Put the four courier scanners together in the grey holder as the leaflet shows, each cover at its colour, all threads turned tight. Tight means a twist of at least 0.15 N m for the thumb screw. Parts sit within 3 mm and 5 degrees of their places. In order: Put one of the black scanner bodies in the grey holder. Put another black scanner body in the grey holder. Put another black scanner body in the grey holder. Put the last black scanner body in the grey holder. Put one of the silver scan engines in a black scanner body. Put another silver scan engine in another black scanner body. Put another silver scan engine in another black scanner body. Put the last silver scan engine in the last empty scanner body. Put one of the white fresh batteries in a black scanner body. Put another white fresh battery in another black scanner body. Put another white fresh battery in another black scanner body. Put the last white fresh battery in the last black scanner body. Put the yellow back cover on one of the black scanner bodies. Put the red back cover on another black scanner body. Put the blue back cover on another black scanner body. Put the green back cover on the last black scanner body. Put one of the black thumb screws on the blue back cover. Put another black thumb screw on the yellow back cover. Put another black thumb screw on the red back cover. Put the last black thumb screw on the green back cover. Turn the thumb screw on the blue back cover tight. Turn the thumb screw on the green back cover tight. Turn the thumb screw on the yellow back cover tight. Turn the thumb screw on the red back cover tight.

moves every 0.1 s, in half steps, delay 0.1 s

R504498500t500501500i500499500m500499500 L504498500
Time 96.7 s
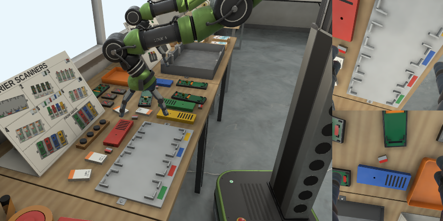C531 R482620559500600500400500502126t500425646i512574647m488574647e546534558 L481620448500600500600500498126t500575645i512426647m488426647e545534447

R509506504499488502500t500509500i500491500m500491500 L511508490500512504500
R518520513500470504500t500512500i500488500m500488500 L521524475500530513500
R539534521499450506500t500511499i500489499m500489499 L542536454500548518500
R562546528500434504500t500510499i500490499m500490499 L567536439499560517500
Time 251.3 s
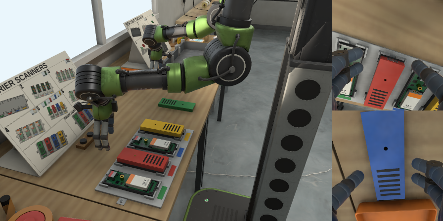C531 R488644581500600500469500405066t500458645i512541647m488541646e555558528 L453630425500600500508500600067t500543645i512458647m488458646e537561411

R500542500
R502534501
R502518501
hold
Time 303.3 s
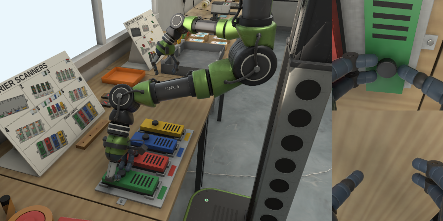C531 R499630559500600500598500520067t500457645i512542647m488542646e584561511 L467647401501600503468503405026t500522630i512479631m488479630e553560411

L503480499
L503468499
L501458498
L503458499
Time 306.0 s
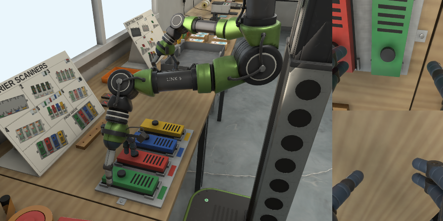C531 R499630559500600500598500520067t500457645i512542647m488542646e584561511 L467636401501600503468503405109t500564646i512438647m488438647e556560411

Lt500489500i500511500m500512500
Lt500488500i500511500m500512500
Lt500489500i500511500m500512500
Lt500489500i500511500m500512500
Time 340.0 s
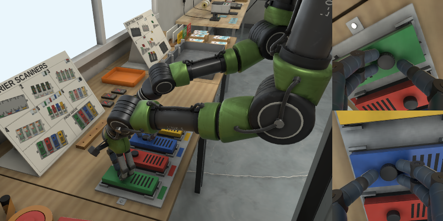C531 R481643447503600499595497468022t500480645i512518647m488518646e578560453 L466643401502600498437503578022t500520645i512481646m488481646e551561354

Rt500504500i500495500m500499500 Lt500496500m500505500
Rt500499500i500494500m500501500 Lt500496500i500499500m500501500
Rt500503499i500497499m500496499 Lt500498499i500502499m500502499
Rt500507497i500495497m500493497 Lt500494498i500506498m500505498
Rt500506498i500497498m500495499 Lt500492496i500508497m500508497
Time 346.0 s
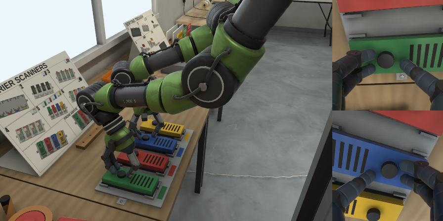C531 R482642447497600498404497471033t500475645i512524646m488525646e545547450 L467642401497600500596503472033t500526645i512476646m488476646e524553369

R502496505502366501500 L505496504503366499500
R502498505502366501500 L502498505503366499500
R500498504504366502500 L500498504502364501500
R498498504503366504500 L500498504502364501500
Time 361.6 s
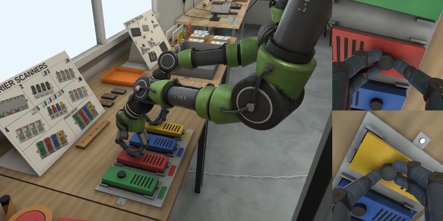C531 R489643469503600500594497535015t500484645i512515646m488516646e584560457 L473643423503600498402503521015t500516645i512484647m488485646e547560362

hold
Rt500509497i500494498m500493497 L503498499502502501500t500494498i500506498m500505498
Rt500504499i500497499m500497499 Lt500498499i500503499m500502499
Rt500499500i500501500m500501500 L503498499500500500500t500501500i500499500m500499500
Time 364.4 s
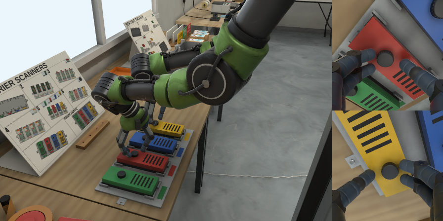C531 R490641470499600496449496414033t500474646i512524646m488524646e562555456 L475641424497600497589504544032t500525645i512476647m488476647e526553373

R496498503501366503500 L497498505504364502500
R496498500500366504500 L496498505501364503500
R494500499500366504500 L496498505501366503500
R496500498500372504500 L497500501503372504500
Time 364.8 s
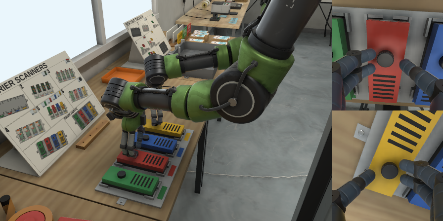C531 R489641470503600496531496405033t500474646i512524646m488524646e574559455 L474641424501600495525504597032t500525645i512476647m488476647e537557365

R497502496500386504500 L498502499503384504500
R500504496500416504500 L499506497503416504500
R502508496500448504500 L499508497503448504500
R502506496498474504500 L499506497501476503500
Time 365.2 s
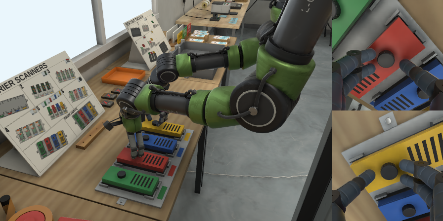C531 R489642470503600499584496446033t500474646i512524646m488524646e584560456 L474642424502600498459503591032t500525645i512476647m488476647e546560360

L502504496
L502500496499498502500
hold
hold
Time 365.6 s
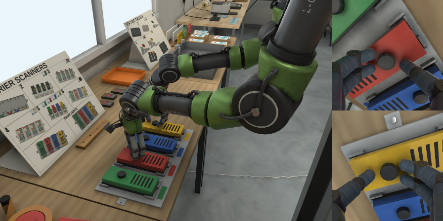C531 R489643469503600498586497450033t500474646i512524646m488524646e585561456 L474643424502600497455503589032t500525645i512476647m488476647e546560360

Rt500505500i500497500m500496500 Lt500496500i500505500m500504500
Ri500496500m500495500 L502500501t500495500m500505500
Rt500505500i500496500 Lt500495500i500505500m500505500
Rt500505500i500496500m500495500 Lt500495500i500506500m500505500
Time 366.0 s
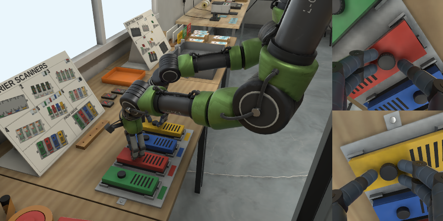C531 R489643469503600498586497449026t500478646i512521646m488521646e585561456 L474643424501600497455503589025t500521645i512479647m488479647e546560360

Rt500505500i500496500m500495500 Lt500495500i500506500m500505500
Rt500505500i500496500m500495500 Lt500495500i500506500m500505500
Rt500505500i500496500m500495500 Lt500499500i500501499m500505500
Rt500500499i500496500m500501500 Lt500497499i500504498m500502499
Rt500504498i500499499m500498499 Lt500493497i500507497m500504498
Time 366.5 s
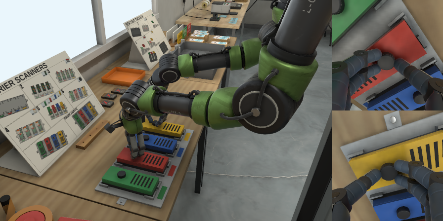C531 R489643469503600498586497449018t500482646i512517647m488517647e585561456 L474643424501600497455503589017t500517646i512483647m488484647e546560360

Rt500508497i500496499m500495498 Lt500490496i500509497m500506497
Rt500511496i500494498m500492497 Lt500492497i500507498m500505498
Rt500509497i500495498m500494498
R503498499500506500500t500508497m500494498 L503496499500506500500
R501498503500540500500 L503496504500540500500
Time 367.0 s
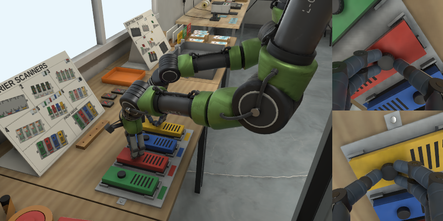C531 R489643469503600498586497449015t500484645i512516646m488516646e585561456 L474643424501600497455503589015t500516645i512484647m488484646e546560360

R500496504501580498500 L502494505500578500500
R502496505501612498500 L503494504500610500500
R505496504503626499500i500495498m500493498 L504494502501626498500t500492497i500508497m500506498
R506496501503634499500t500509497i500494498m500492498 L505496498501634498500t500491497i500509497m500507498
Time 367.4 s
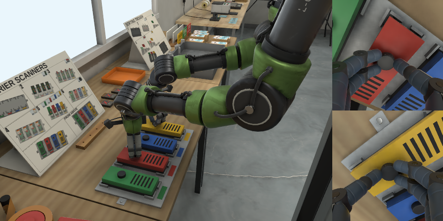C531 R489643470502600496559496419015t500484645i512516646m488516646e580560455 L474643424500600496493504600015t500516645i512483647m488484646e542559362

R507498499503636499500t500510496i500493497m500491497 L507496499501636498500t500490496i500510496m500508497
R507498499501636498500 L508496497501636498500i500510497
R509498500501634498500 L506496496501636498500
R507496499501634498500i500493498 L506496496499636497500
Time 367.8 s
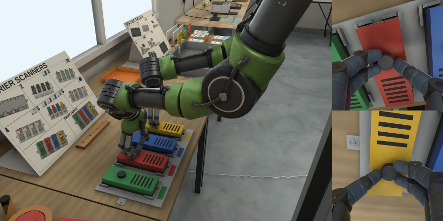C531 R489643470499600496478496402015t500484645i512516646m488516646e568557455 L475643424497600498570504571015t500516645i512484647m488484646e532555368

R508496497501634498500 L504496495499636497500
R506496496499634497500 L504496495496636498500
R506498496499634497500 L503498495496636498500
R504498495499636497500 L503498495496636498500
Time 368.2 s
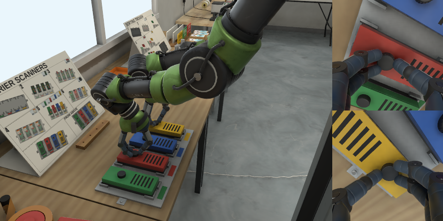C531 R490643469497600498412496452015t500485645i512516646m488516646e557553457 L475643424497600501600503494015t500516645i512484647m488485646e523550377

R504498495499636497500 L501496494498636499500
R503496495499634497500 L501496494497636501500
R503496495498634499500 L501496494497636501500
R503496495500634500500 L498496495497636501500
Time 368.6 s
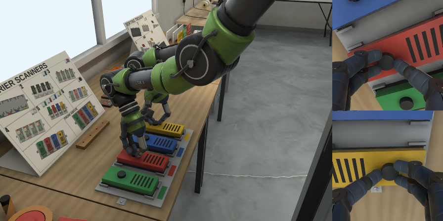C531 R490643469497600501406497534015t500485645i512517646m488516646e554552462 L474643423499600503561503421015t500516645i512484647m488485646e522548383

R500496496500636500500 L498496495499636502500
R500496496500636500500 L497496496498636504500
R499498497499636502500 L497496496498636504500
R497498496499636502500 L496498498498636504500
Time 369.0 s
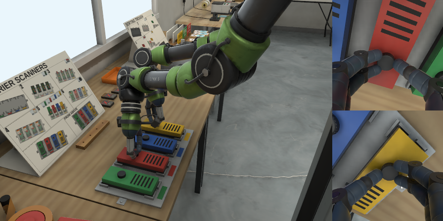C531 R490642468500600503474497597015t500485645i512517646m488516647e565556463 L474643423502600503470504405015t500516645i512484647m488485646e534554378

R496498498499636502500 L496498500501636503500
R496498500500636500500 L495498502501638503500
R496498500502634501500 L496496505501636503500
R499500502503626504500 L498498504502628505500
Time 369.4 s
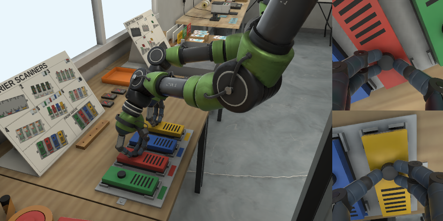C531 R489643468504600501556497583015t500485645i512517646m488516646e577559460 L473643423505600500408504460015t500516645i512484647m488485646e542558368

R502500505503610504500 L504500502503610504500
R503500504502572505500 L504500502503572504500
R502498501503534504500 L502498501503536504500
R502498501503510504500
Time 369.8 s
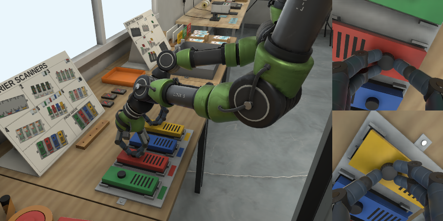C531 R489643469504600499592497539015t500484645i512516646m488515646e583560457 L473643424504600498401504517015t500516645i512484647m488485646e546559363

hold
hold
hold
Rt500505499i500496499m500496499 Lt500495498i500505498m500504499
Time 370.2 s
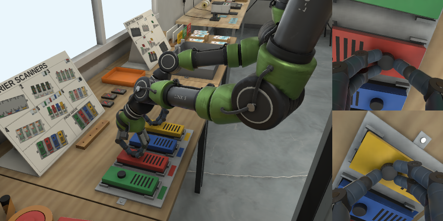C531 R489643469502600500594498535015t500484645i512516646m488515646e585561457 L473643424503600499402503522015t500516645i512484647m488485646e547560362

R502498501500502500500t500499500i500499500m500499500 Lt500499500i500501500m500501500
R502498501500500500500t500499500i500502500m500502500 Lt500501500i500498500m500498500
Rt500498500i500503500m500503500 Lt500503500i500497500m500497500
R503496499t500497500i500504500m500504500 L503496499t500504500i500496500m500496500
R503494499500496500500t500493500i500507500m500507500 L501494498500494500500t500507500i500493500m500493500
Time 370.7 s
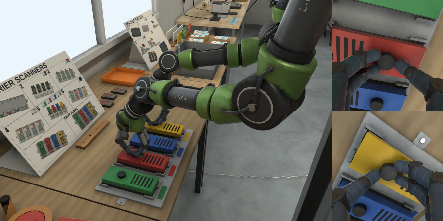C531 R489643469503600500594498535019t500482645i512518646m488517647e584560457 L473643424503600499402503522019t500518645i512482647m488483646e547560362

R499492497500468500500i500505500 L499492497500468500500
R498490495500434500500i500504500 L497490496500434500500
R500492496500400500500 L497492496500400500500
R502494496500380500500m500501500 L500494496500380500500
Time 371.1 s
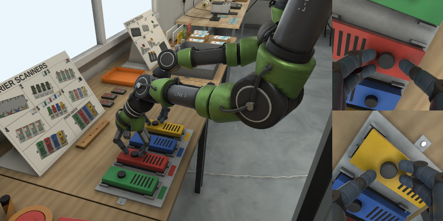C531 R489642468503600501586497551031t500475646i512523646m488523647e583560458 L473642423503600500400503504032t500525645i512476647m488477646e546559363

R504498497499370502500 L503498495499370502500
R505498498497366501500 L505498494497366501500
R508498497498366499500 L507498495498366499500
R507496499498366499500 L506498496498366499500
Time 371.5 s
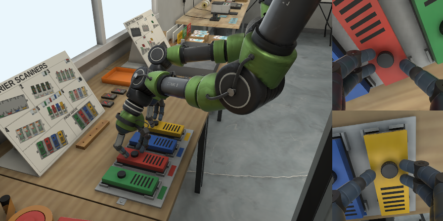C531 R489642468500600503514497599033t500475646i512524646m488524647e569557462 L473642423501600503434503425033t500525645i512475647m488476646e537555375

R507498499501366498500 L506498496498366499500
R506498501501366498500 L505498498499366497500
R506498501501366498500 L507498499499366497500
R504498502501366498500 L507498499499366497500
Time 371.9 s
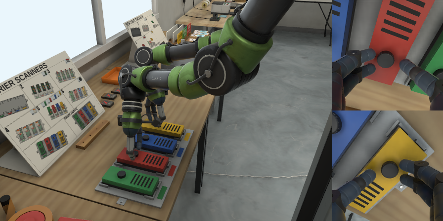C531 R490642468497600502444497583033t500475646i512524646m488524647e560554463 L474642423499600503502503400033t500525645i512475647m488476646e529551381

R504498502501366498500 L506498501501366498500
R503498504501366498500 L506498501501364498500
R503496504503366499500 L506496501501364498500
R503496504502366501500 L506496501501366498500
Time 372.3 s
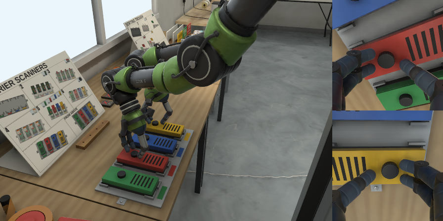C531 R490642469497600499401497513033t500475646i512524646m488524647e554552461 L475642423497600501576503436033t500525645i512475647m488476646e522548382

R503498504502366501500 L505498503503366499500
R501498503502366501500 L503498504503366499500
R499498502502364501500 L503498504503366499500
R497498501502364501500 L501498503502366501500
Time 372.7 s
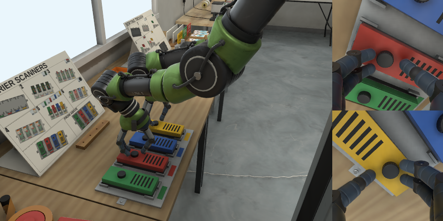C531 R490641470498600497424496435033t500475646i512524646m488524647e559554457 L475641424497600498599503515033t500525645i512475647m488476646e524551375

R497498501501366503500 L498498504502366501500
R497498501501366503500 L498498504504364502500
R496498500501366503500 L496498505503364504500
R494498499500366504500 L496500503503366504500
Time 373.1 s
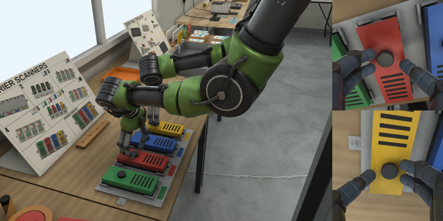C531 R489641470501600496499496400033t500475646i512524646m488524647e571558455 L475641424499600496555504584033t500525645i512475647m488476646e534556367

R496500498500372504500 L495500502501374503500
R499502497500384504500 L496502498503384504500
R500506496500416504500 L499504497503414504500
R502508496500448504500 L502508496503446504500
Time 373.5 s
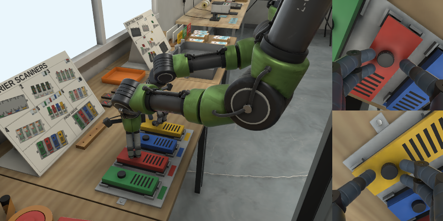C531 R489642470504600498577496436033t500475646i512524646m488524647e583560456 L474642424502600497470504595033t500525645i512475647m488476646e545560360

R502506496498476504500 L501506498501476503500
hold
hold
L501500498499500502500
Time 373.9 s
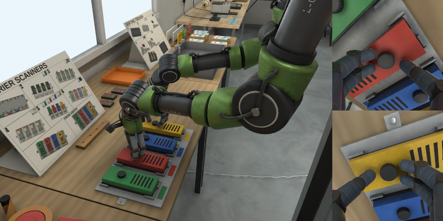C531 R489643469503600498586497449033t500475646i512524646m488524647e585561456 L474643424502600498455503589033t500525645i512475647m488476646e546560360

hold
hold
Rt500504500i500497500m500496500 Lt500496500i500506499m500504500
Rt500505500i500496500m500495500 Lm500505500
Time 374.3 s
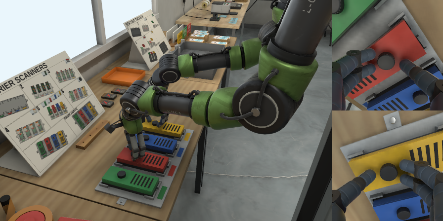C531 R489643469503600498586497449032t500475646i512524646m488524647e585561456 L474643424501600497455503589031t500525645i512476647m488477646e546560360

Rt500505500i500496500m500495500 Lt500496500i500506499
Rt500505500i500496500m500495500 Lt500496500i500505500m500505500
Rt500505500i500496500m500495500 Lt500496500i500504500m500505500
Rt500505500i500496500m500495500 Lt500496500i500504500m500505500
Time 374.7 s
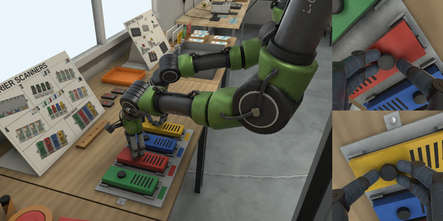C531 R489643469503600498586497449021t500481646i512520646m488518647e585561456 L474643424501600497455503589021t500520645i512482646m488482646e546560360

Rt500501500i500496500m500495500 Lt500496500i500499500m500505500
Ri500496501m500500499 Lt500498500i500499500m500499500
Rt500500499i500496500m500500499 Lt500497499i500504499m500503499
Rt500504499i500499500m500496499 Lt500493497i500507498m500506497
Rt500508497i500497498m500493498 Lm500507497
Rt500510497i500496498m500492498 Li500506498
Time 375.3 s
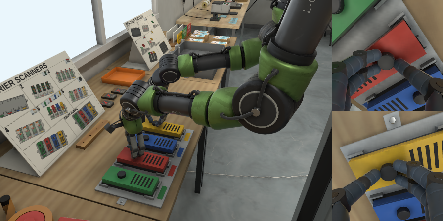C531 R489643469503600498586497449017t500482646i512516647m488516647e585561456 L474643424501600497455503589015t500516645i512483646m488484646e546560360

R500500500500506500500i500495498 L502498501500506500500i500506498m500507498
R501498503500540500500t500508497 L503496504500540500500t500493498
R500496504500578500500 L502494505500580500500i500507498
R502496505501610498500 L503494504500612500500
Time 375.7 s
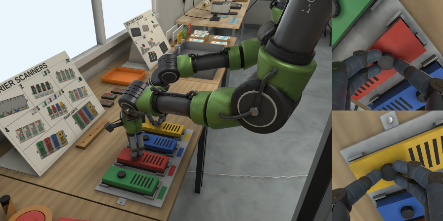C531 R489643470503600497578496437015t500484645i512516646m488516647e584560456 L474643424501600497468503595015t500516645i512484646m488485646e546560360

R503496504501626498500 L504496502501626498500t500492497i500508498m500508498
R506496501503634499500 L507496499501634498500t500491496i500508497m500509497
R506496501503636499500t500509497i500493497m500491497 L508496497501636498500
R507496499503636499500t500510497m500490497 L508496497501636498500
